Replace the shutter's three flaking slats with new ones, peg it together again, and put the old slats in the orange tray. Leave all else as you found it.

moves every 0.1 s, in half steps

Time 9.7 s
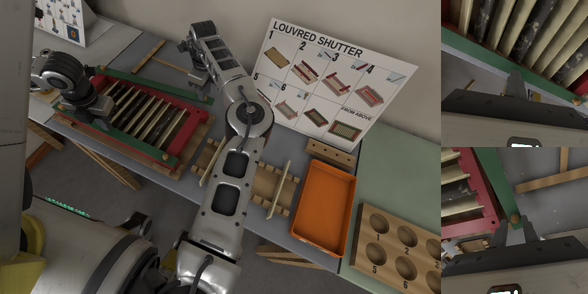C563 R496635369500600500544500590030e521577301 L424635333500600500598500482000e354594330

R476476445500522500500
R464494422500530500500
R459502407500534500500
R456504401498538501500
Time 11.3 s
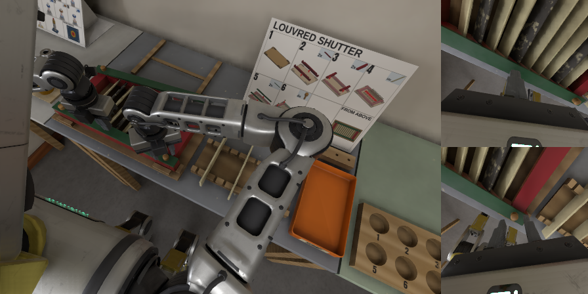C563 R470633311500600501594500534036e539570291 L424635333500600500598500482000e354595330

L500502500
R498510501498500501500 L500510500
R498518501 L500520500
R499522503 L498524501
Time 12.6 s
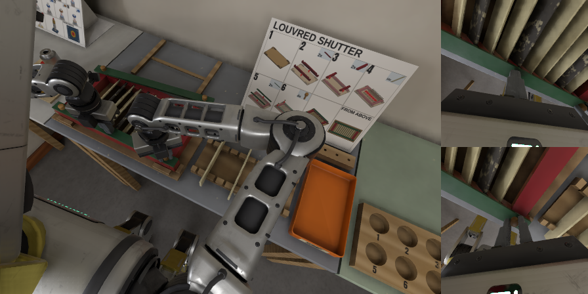C563 R470639311500600499594500534017e538574292 L424640333500600500598500482000e353597329

hold
R499498503
R499490503
R499482503
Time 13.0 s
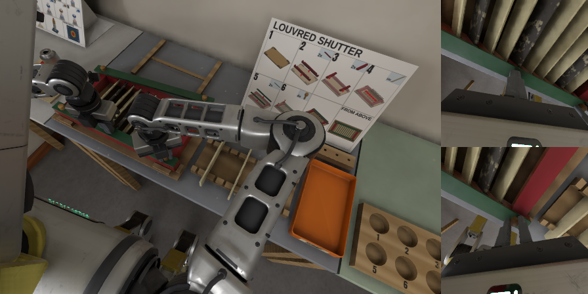C563 R470639311500600499594500534016e538574292 L424640333500600500598500482000e353597329

R498474501
R498472501
R499474503
R499480503
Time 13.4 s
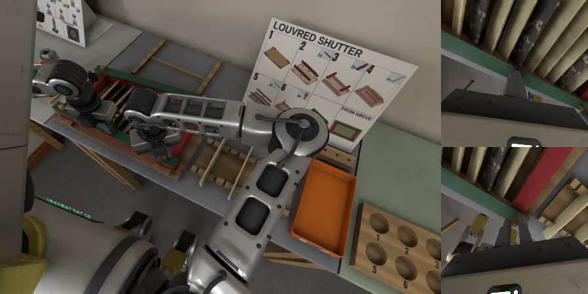C563 R470635311500600500594500534016e538571292 L424640333500600500598500482000e353597329

hold
hold
hold
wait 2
R501504502
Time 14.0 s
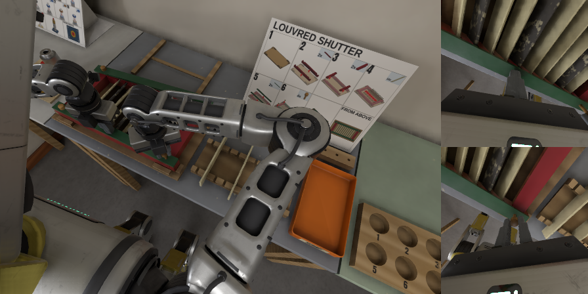C563 R470633311500600500594500534016e538571291 L424640333500600500598500482000e353597329

hold
hold
hold
R499496503 L500508500
R499492503 L498490501e498488501
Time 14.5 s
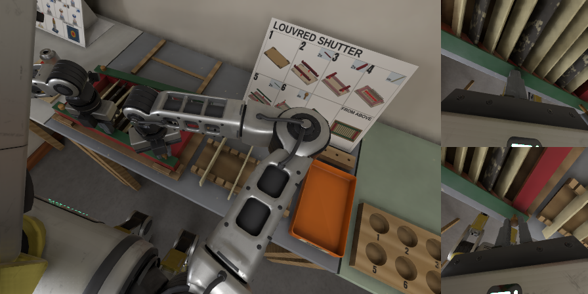C563 R470633311500600499594500534016e538571291 L424640333500600500598500482000e353597329

L491460504
R498496496 L478430511500500500540
R495500489 L457426521500500500540
R491500482 L433434532500500500540
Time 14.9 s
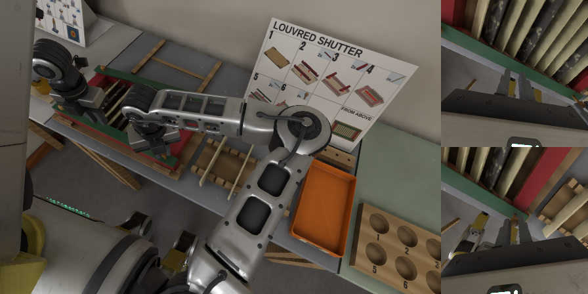C563 R469632311500600499594500534016e538570291 L419628336500600500598500482034e349590328

R488502475 L420442537500500500526
R484506472 L416448538
R485514474 L423454538
R486520476 L432460533
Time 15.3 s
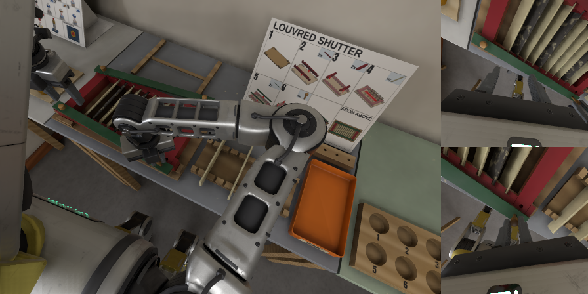C563 R466634305500600499594500534016e536570293 L401616344500600500598500482060e338584319

R486522476 L451472524
R487522477 L471484514
R489520481 L487492506500500500500
R490516485500500500515
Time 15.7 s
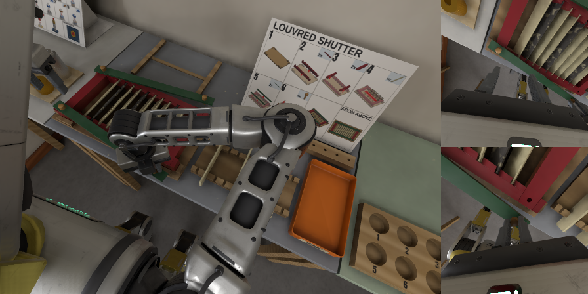C563 R463638300500600499594500534016e534573294 L394611348500600500598500482060e334582315

R493508490500500500514
R496498497
R500486500
R501472502
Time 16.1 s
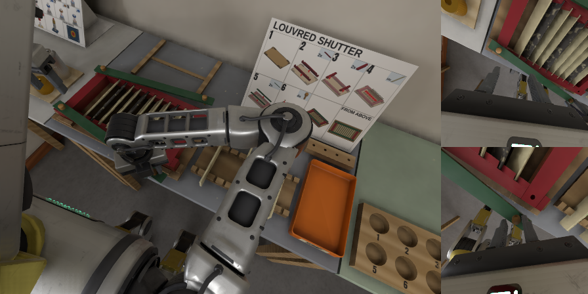C563 R462638299500600499594500534030e533572295 L394611348500600500598500482060e334582315

R503454505499502503500
R503446512501506506500
R506460522502512513500
R509482531500518518482
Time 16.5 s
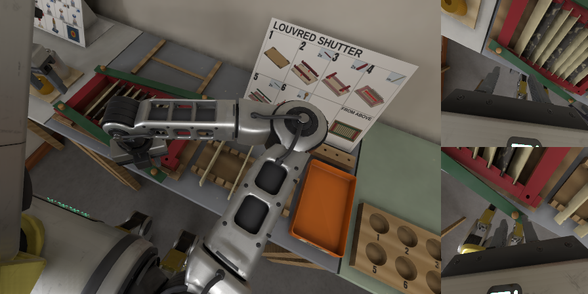C563 R463628302495600500596505529030e537568292 L394611347500600500598500482060e334582315

R511500541500522522500
R512508548502524526500e547526468
R513510549502526528500e543524466
R514508551502526528500e540530467 Le501498502
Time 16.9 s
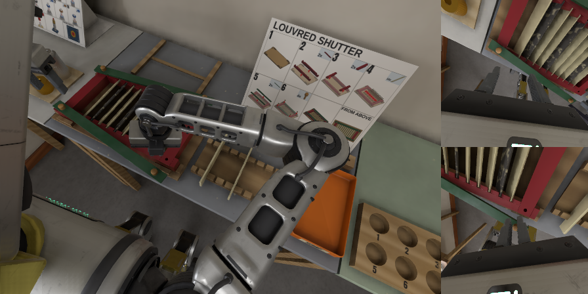C563 R466629312476597504597523511012e547574285 L394611347500600500598500482060e334583315

R514508551501526529500
R514508551502526528500
R513510549502526528500 L500502500
R514508551502526528500
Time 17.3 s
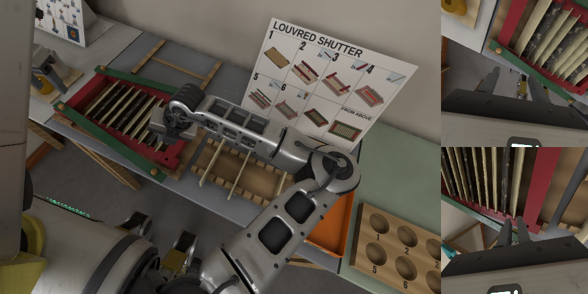C563 R469631323457590511590544493012e553582279 L394611347500600500598500482060e334582315

R515506553502526528500
R516506552502526528500
R516506550502526528500
R513506549502524526500
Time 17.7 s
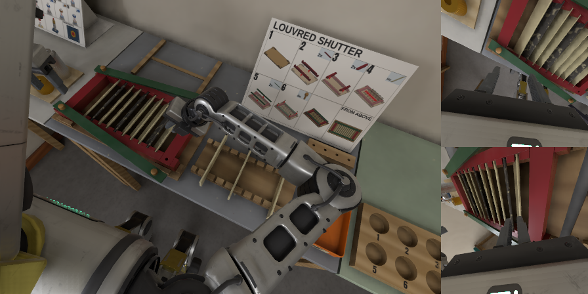C563 R472632334442579522575562477012e557589273 L394611348500600500598500482060e334582315

R506512544501520520500
R497516535501514515500
R489518523501508511500
R485520514
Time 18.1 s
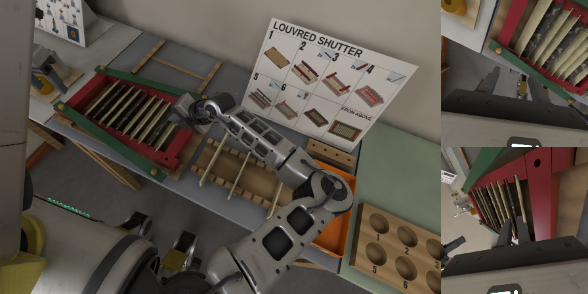C563 R472635342436571529564570469012e556594273 L394611348500600500598500482060e334582315

R489514505
R496504502
hold
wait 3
R499500498
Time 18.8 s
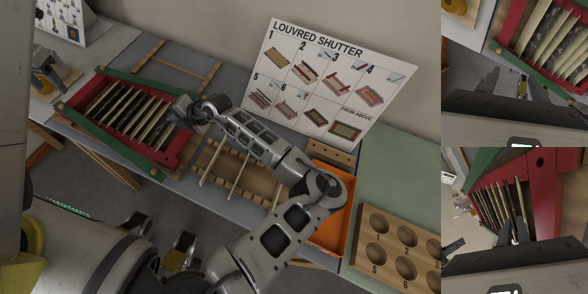C563 R470637343436571530564571469012e555595274 L394611348500600500598500482060e334582315

R501498497
hold
hold
hold
R495506503
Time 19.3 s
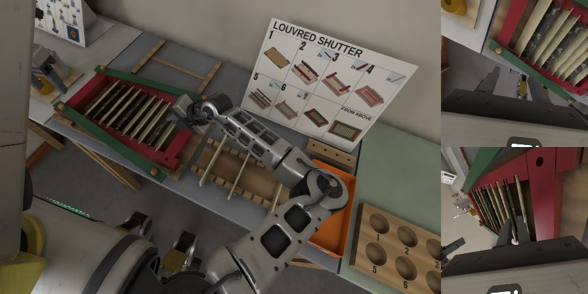C563 R471637343436571530564571469012e555595274 L394611348500600500598500482060e334582315

R487512504
R479520508502502499500
R477524511
R480522510
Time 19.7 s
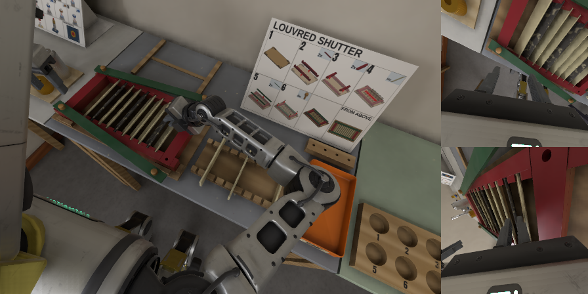C563 R467641345436571531564571469012e552597277 L394611347500600500598500482060e334582315

R485516505
R491512504
R493510504
R495506503
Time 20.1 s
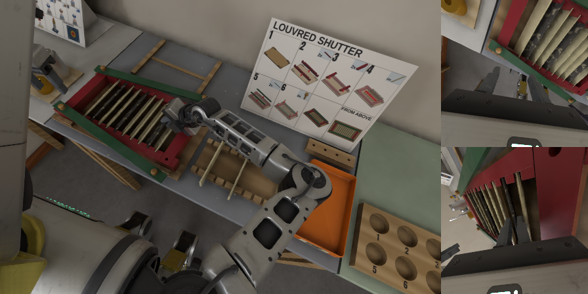C563 R464644346436571531564571469012e550598278 L394611348500600500598500482060e334582315

hold
hold
R500500500500500500488
hold
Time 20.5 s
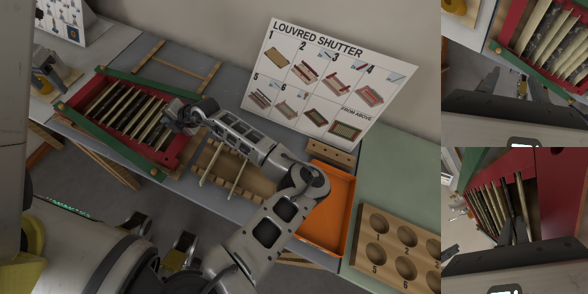C563 R464644346436571531564571469005e550599279 L394611348500600500598500482060e334582315

R500498500
hold
R502498499
R507490496
R516480492e514482491
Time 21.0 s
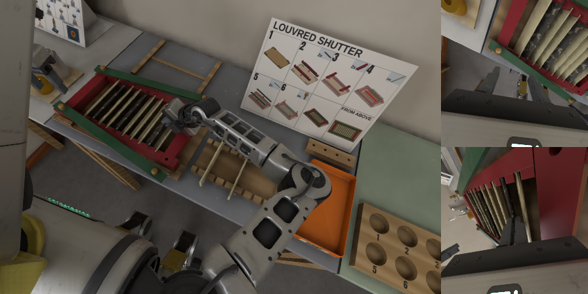C563 R465643345437571531564571469005e551598278 L394611348500600500598500482060e334582315

R529468486
R541456480
R558444472
R572442465499500498500
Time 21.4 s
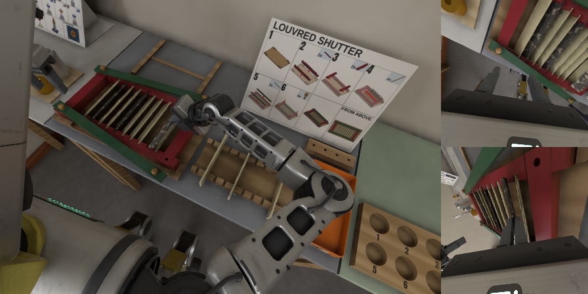C563 R474634341437571531564571469005e558592271 L394611348500600500598500482060e334582315

R584456457498498496500
R593474453497498495500
R599484452496498495500
R601488451495498494500
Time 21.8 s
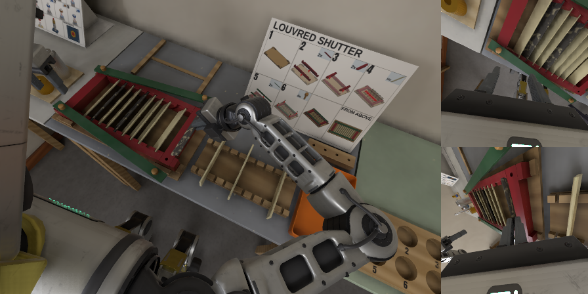C563 R494626331439573530566568469005e567588254 L394611348500600500598500482060e334582315

R598488450496498493500
R598488450496498493500
R600492449496498493500
R601494451497498495500
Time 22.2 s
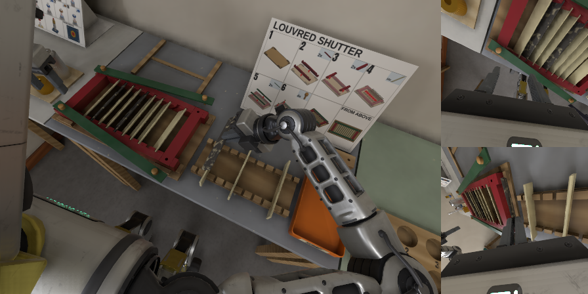C563 R516624320442577528570564468005e571585236 L394611348500600500598500482060e334582315

R601498451496498495500
R600500449495498494500
R599502452496498493500
R599506452496498493500
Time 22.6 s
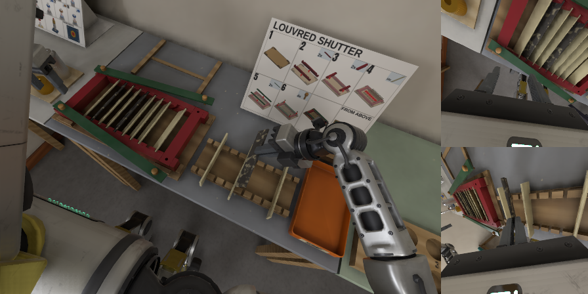C563 R538623309445580525573560468005e571583223 L394611348500600500598500482060e334582315

R601508451496498493500
R601510451496498493500
R598514450497498495500
R596516451497498495500
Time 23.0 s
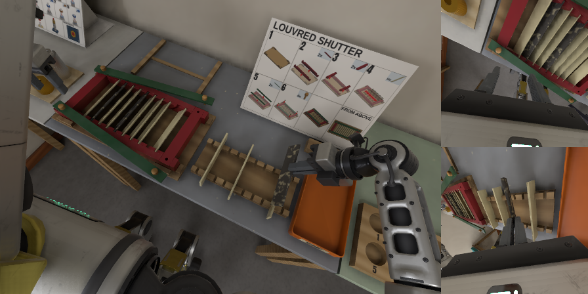C563 R560625298448583523576556468005e570581216 L394611348500600500598500482060e334582315

R599518452496500493500
R597518453496500493500
R590516456496498493500
R581514461497498495500
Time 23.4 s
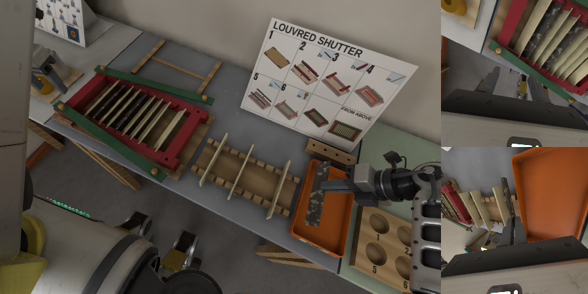C563 R581629287452585521579552467005e569581215 L394611347500600500598500482060e334582315

R558510472498498496500
R534506483498500496500
R514504493
R504502498
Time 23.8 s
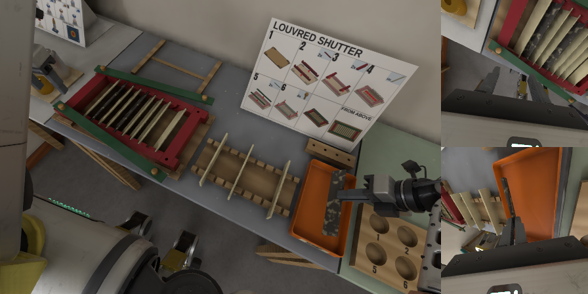C563 R590630283454587520580550467005e570582216 L394611348500600500598500482060e334582315

hold
hold
R504510500
R513522498500502500500
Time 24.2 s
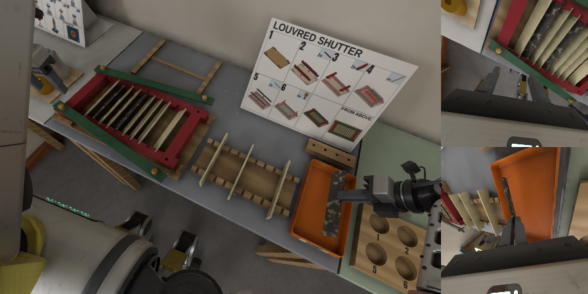C563 R591632283454587520580550467005e570582216 L394611347500600500598500482060e334582315

R521540498500504500500
R525552497500506500500
R521548498500506500500
R515536499
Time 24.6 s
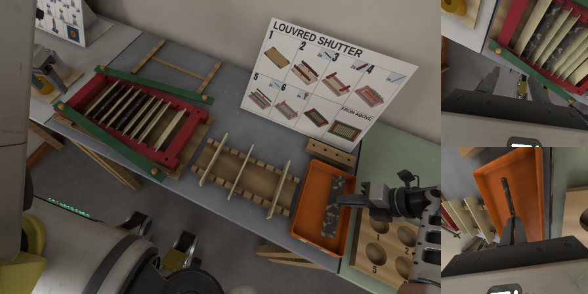C563 R596642282454586521578550464005e570584219 L394611347500600500598500482060e334582315

R506526499499502498500
R502520499499502498527
hold
R502500499
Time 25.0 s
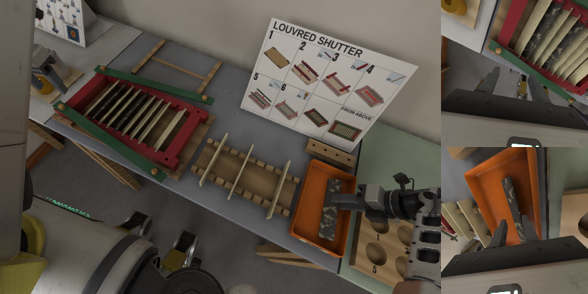C563 R596645282455587521578550463032e570585220 L394611348500600500598500482060e334582315

R507486496
R511474495
R516460492
R514450493
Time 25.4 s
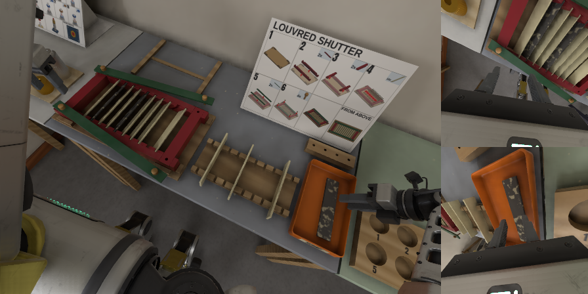C563 R599638281455587522578550463032e570584221 L394611348500600500598500482060e334582315

R490458503498500496500
R462476514494500492500
R434490528495500489500
R414498538494500487490
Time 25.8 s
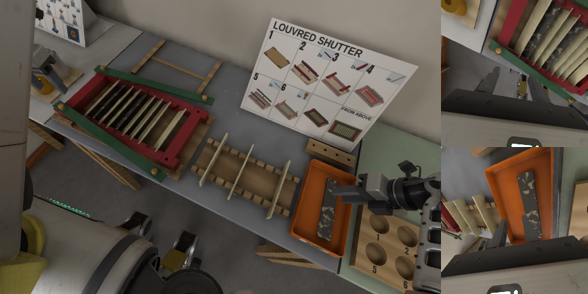C563 R589634285461590518582543461031e570582216 L394611348500600500598500482060e334582315

R406500539494500487500
R403500538494500487500
R401502539494500487500
R402502541494500487500
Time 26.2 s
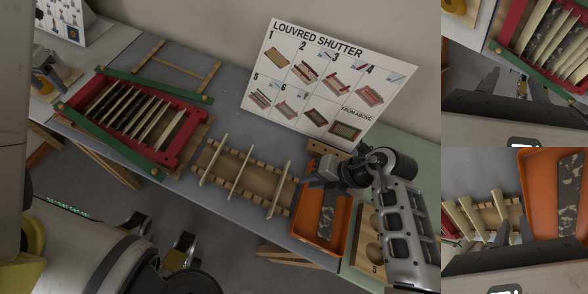C563 R567634294471595514586532459022e569581215 L394611347500600500598500482060e334582315

R402500541494500487500
R404500540494500487500
R404500540494500487500e506510564
R404500540493500486500
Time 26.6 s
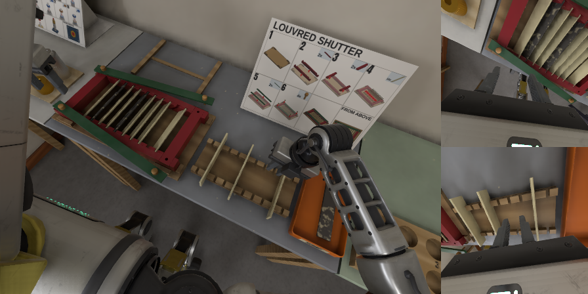C563 R545634303482598509588520458022e571584225 L394611347500600500598500482060e334582315

R404500540493500486500
R404500540494500487500
R404500540494500487500
R406500539494500487500
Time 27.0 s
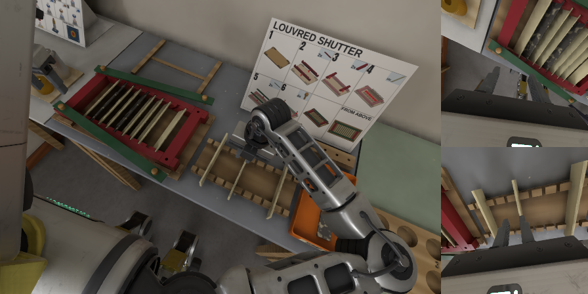C563 R524634312492600503590509458022e569588247 L394611347500600500598500482060e334582315

R411500537494500487500
R422500531495500489500e461500593
R442500524496500493500e466496568
R465498515498500496500e479496539
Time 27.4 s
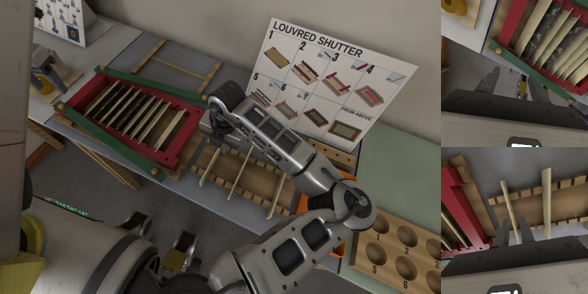C563 R509634318500600500590500457022e561588267 L394611348500600500598500482060e334582315

R486500507499500498500
hold
hold
R500508500
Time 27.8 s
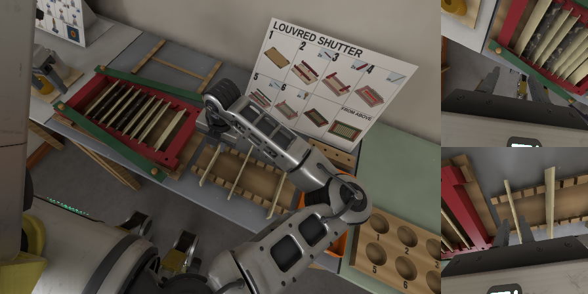C563 R508634319500600500590500457022e560588269 L394611347500600500598500482060e334582315

R499518498
R499528498
R499532498
R498528501
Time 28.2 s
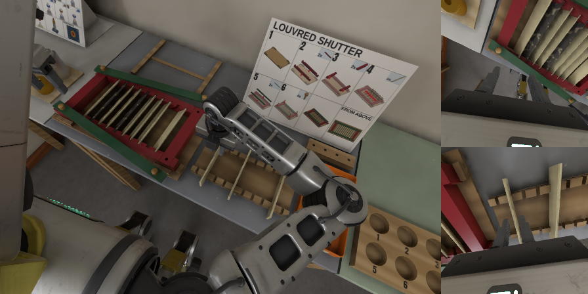C563 R508640318500600500590500457022e559591269 L394611348500600500598500482060e334582315

R500520500503500501500
R500516500
R500514500500502500478
hold
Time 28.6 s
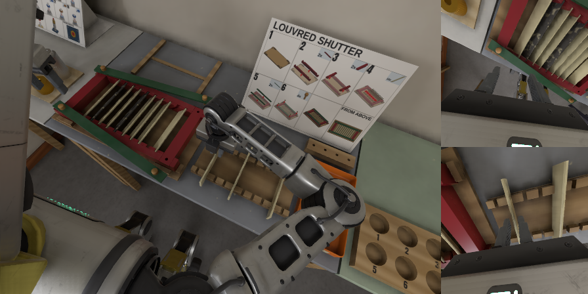C563 R507644318500600500590500457005e559592268 L394611348500600500598500482060e334582315

R500500500500500500500
R500498500
R500494500
R500486500
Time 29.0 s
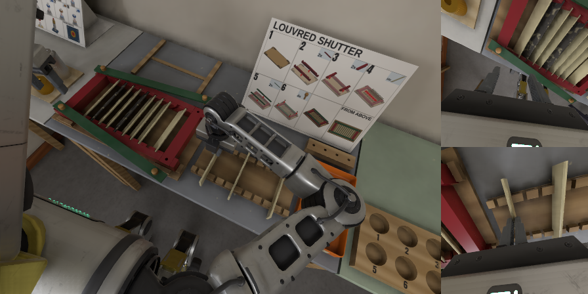C563 R507643318500600500590500457005e560592268 L394611348500600500598500482060e334582315

R500474500
R500452500
R498434501
R493436504502500504500
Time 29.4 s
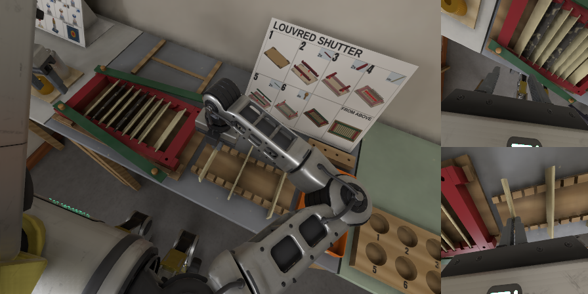C563 R507631319499600501590501457005e560588269 L394611348500600500598500482060e334582315

R486450509503500510500
R476470519507498519500
R464486526510498526500
R457494530511500532500
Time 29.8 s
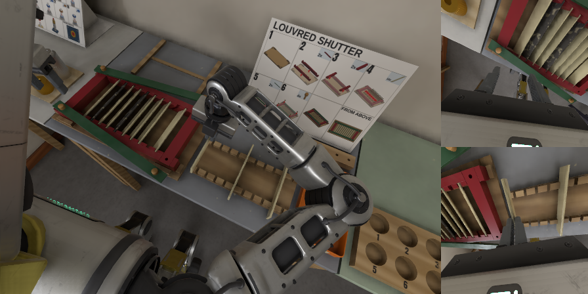C563 R501625323484598507589518458005e559587270 L394611348500600500598500482060e334582315

R454496533512500534500
R452500534515498535500
R452502534515498535500
R454504533514500533500
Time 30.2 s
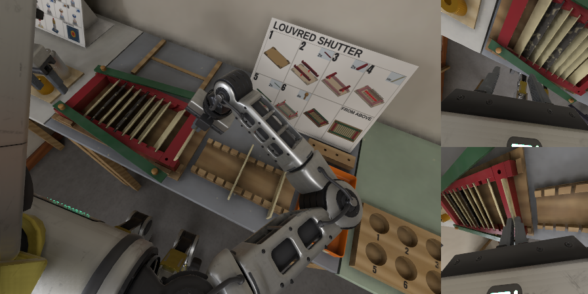C563 R490625331458590516581545462005e559593269 L394611348500600500598500482060e334582315

R453508532514500533500
R455510531514500533500
R457512530513500531500
R458520527510498526500
